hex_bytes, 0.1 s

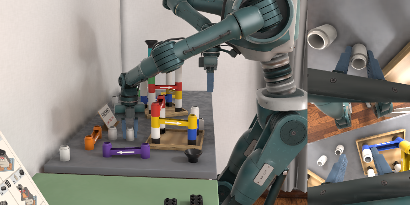R 211 290 1554, 0 100 0, -17 0 -98, 52. L -95 465 1527, 0 100 1, 99 0 14, 31. Base. Camera 486, 0 22 98, 100 1 0

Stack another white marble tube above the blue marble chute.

7E67C584080A8387E38757FD81A7A6800800800FFF800800800
